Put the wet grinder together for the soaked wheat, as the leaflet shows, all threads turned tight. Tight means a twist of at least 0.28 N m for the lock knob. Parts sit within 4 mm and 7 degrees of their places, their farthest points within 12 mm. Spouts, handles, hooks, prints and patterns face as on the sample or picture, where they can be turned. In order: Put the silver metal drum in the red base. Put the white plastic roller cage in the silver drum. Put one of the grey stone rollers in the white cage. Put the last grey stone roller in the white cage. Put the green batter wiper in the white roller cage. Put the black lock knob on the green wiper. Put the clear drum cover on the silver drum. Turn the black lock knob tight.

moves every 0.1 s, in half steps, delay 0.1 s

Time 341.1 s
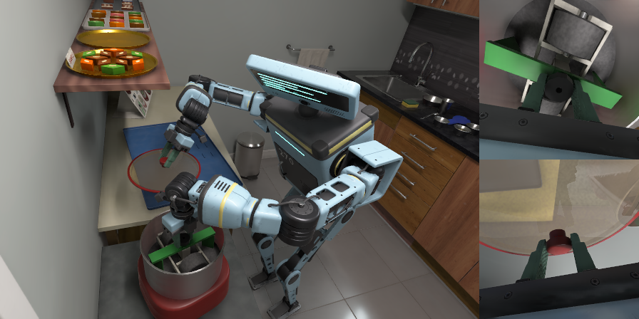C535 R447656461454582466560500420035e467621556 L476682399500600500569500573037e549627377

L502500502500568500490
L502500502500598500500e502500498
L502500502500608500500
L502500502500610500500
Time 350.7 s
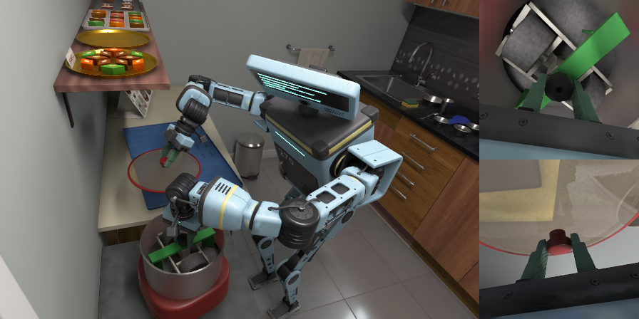C535 R447656461454582466560500420035e467621556 L476683399500600500408500539037e550630377

L502500504500612500500e498500502
L502500504500610500500
L502500504502610500500
L502500504500602500500e500500500
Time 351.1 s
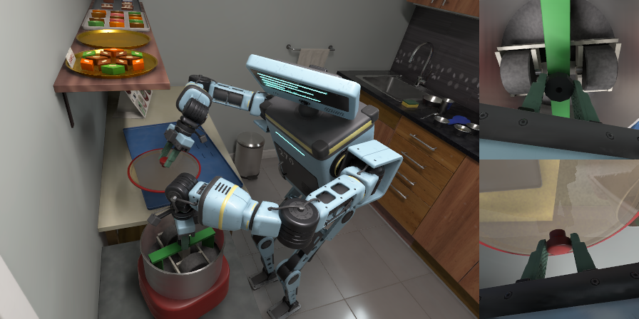C535 R447656461454582466560500420035e467621556 L476683399500600500474500597037e549630377

L502500504500566500500
hold
hold
hold
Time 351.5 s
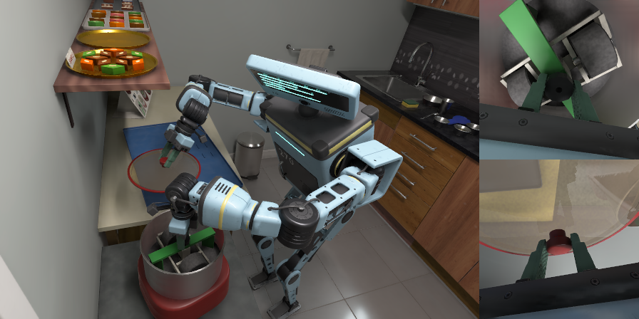C535 R447656461454582466560500420035e467621556 L476683399500600500513500599037e549630377

L502500502500500500510
hold
hold
hold
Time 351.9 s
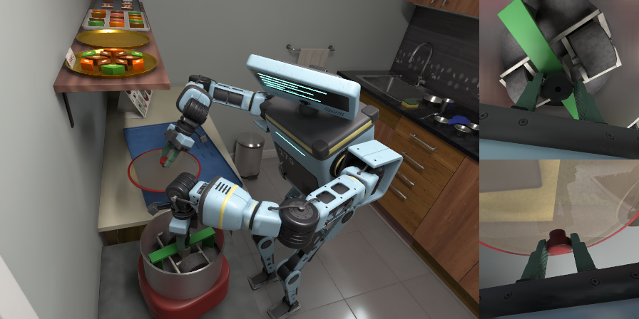C535 R448656461454582466560500420035e467621556 L476683400500600500513500599047e549630377

L500500500500476500500
L500500500500432500500
L500500500500398500500e500496500
L500500500500388500500
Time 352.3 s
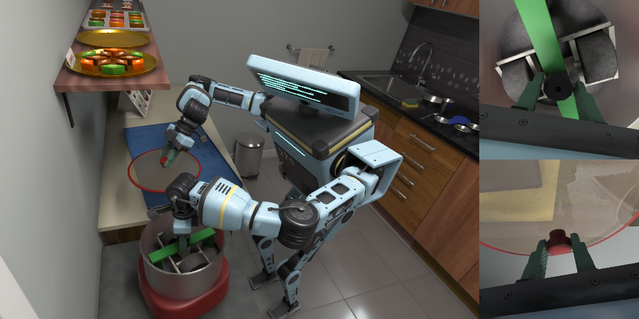C535 R448656461454582466560500420035e467621556 L476683400500600500481500598047e549630377

L500500500500386500500
L500502500500388500500e500498500
L500500500500388500500
L500498500500386500500
